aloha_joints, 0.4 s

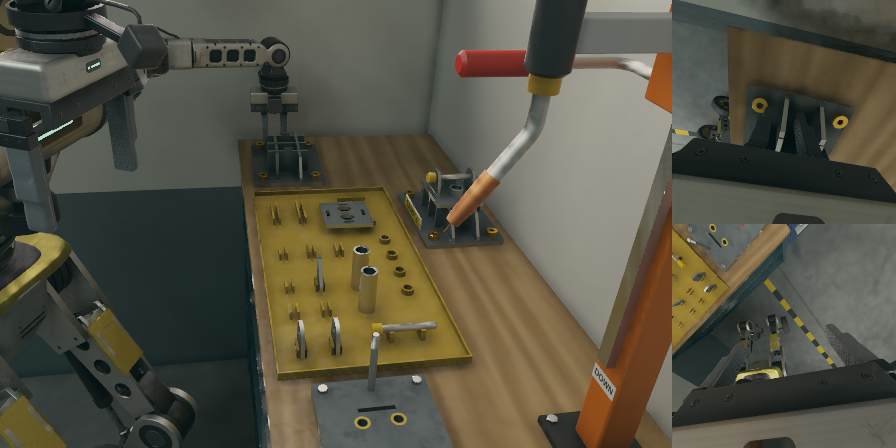R joints -11 140 39 97 142 -99 34, 349 -257 396, 0 0 -100, 0 -100 0, 110. L joints 111 114 -111 71 83 -86 73, 158 704 40, 0 0 -100, 92 40 0, 30. Torso joints 342. Base. Camera 683 -681 653, -22 84 -50, 96 27 4
[1.938, 1.993, -1.934, 1.243, 1.440, -1.503, 1.267, 0.27, -0.191, 2.435, 0.682, 1.696, 2.471, -1.730, 0.600, 1.00, 0.342, 0.000, 0.000, 0.000]

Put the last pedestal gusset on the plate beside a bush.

[1.910, 1.994, -1.837, 1.264, 1.427, -1.576, 1.273, 0.27, -0.191, 2.435, 0.682, 1.696, 2.471, -1.730, 0.600, 1.00, 0.342, 0.000, 0.000, 0.000]
